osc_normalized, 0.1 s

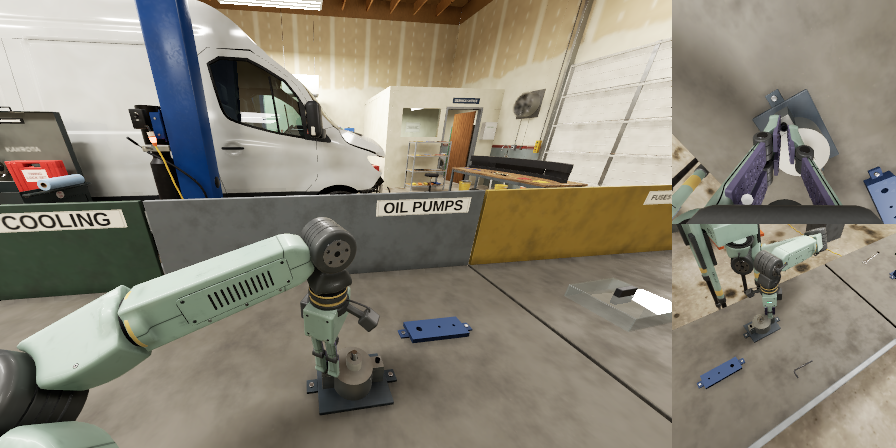R 552 -58 72, 0 0 -100, 85 -53 0, 8. Base. Camera 247 -16 465, 92 -16 -35, -17 -98 0

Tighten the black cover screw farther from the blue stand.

[-0.006, 0.010, 0.000, -0.002, -0.001, -0.347, 1.00, 0.000, 0.000, 0.000]
